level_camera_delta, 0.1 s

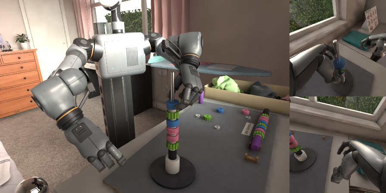R -101 317 405, 28 91 32, 60 9 -80, 30, tips 17 14 108, 27 78 109, 6 44 74, -13 40 67. L 79 227 527, -48 87 -6, -32 -11 94, 21, tips 17 -21 108, 26 -72 110, 6 -45 63, -14 -42 56. Base. Camera 489, -2 34 94, 100 5 0

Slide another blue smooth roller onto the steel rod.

R500500500t500499500i500500500m500501500r500500500 L508499501500498500503t500503500i500499500m500500500r500500500 B500500500
